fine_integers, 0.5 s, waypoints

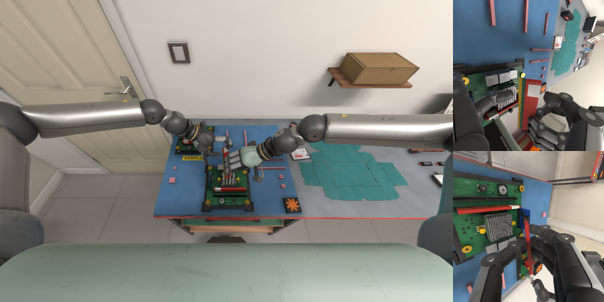R 417 -15 176, 1 70 -72, -12 71 69, 1, tips 0 -10 145, 23 8 146, 0 9 146, -23 9 146. L 501 9 170, 0 -70 -71, 0 -71 70, 46, tips 0 33 129, 23 -103 129, 0 -31 131, -23 -102 129. Base. Head 0 54. Camera 129 0 692, 58 0 -81, 0 -100 0
41728,-1474,17591,-1677,28588,11594,122,0,-1042,14462,2303,846,14623,0,850,14633,-2303,859,14646,50125,943,17028,23636,-34,80,4608,0,3264,12917,2303,-10285,12900,0,-3114,13087,-2303,-10225,12941,0,0,0,-7,9440

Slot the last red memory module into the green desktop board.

41716,-1462,17604,-1679,28584,11591,0,0,967,13403,2303,-174,14205,0,-242,14139,-2303,-248,14185,50080,4920,19248,24129,1016,445,4617,0,3298,12925,2303,-10274,12924,0,-3125,13077,-2303,-10180,12964,-4,3,2,-12,9440
